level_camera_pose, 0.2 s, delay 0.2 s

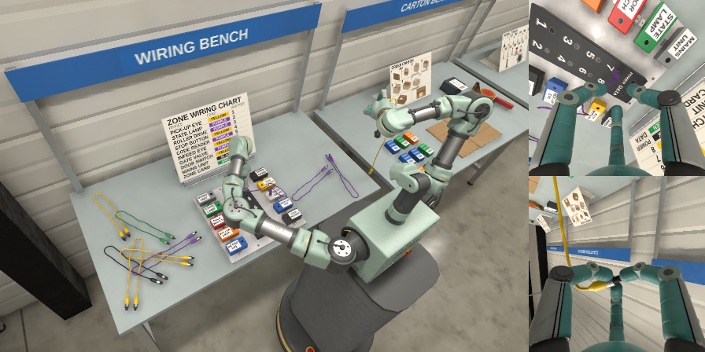R 523 801 1063, 13 36 92, -86 -43 29, 14, tips 0 -15 132, 12 6 132, -14 7 132. L -9 1166 902, 0 100 0, -99 0 -11, 34, tips 0 25 147, 22 -12 147, -22 -12 146. Base. Camera 1332, 7 77 63, 100 -9 0
R631700516513536592414457529014t500500500i500500500m500500500 L498791476500600500401500489034t500500500i500500500m500500500 B500500500

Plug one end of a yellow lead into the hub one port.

R631700516514536592414458529000t500508495i500498500m508491492
